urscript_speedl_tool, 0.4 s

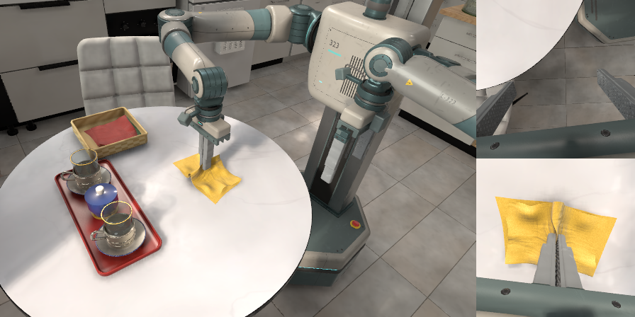R -28 629 707, 0 100 0, -69 0 72, 2. L 303 481 579, 0 100 0, 72 0 69, 128. Camera 1409, 7 64 76, 99 -11 0

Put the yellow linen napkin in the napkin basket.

speedl(in_tool([0.000, -0.001, -0.048, 0.00, 0.00, 0.00]), a=5) # right
rq_move(246) # right
speedl(in_tool([0.000, 0.000, 0.000, 0.00, 0.00, 0.00]), a=5) # left
rq_move(0) # left
